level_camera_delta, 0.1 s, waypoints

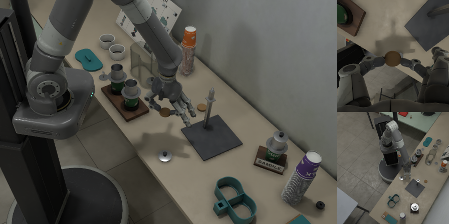R 48 1043 988, 1 100 0, 93 -1 -36, 37, tips 0 -32 158, 30 106 170, 0 29 160, -30 108 170. Base. Camera 1217, 4 73 69, 100 -6 0

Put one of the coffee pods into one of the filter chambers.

R420480570500494501485t500503499i500500500m500497499r500500500 B500500500
